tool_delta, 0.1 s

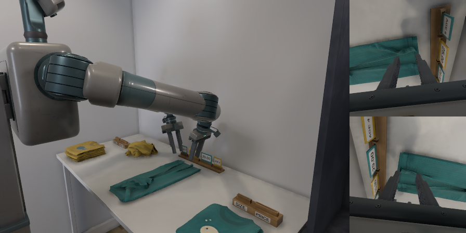R 97 493 1162, -23 94 24, -71 1 -70, 42. L 8 494 1258, 21 94 -25, 78 -1 62, 42. Base. Camera 582, 0 22 98, 100 2 0

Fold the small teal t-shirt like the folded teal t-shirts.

R500489509501499505499 L500512508499499495500 B500500500
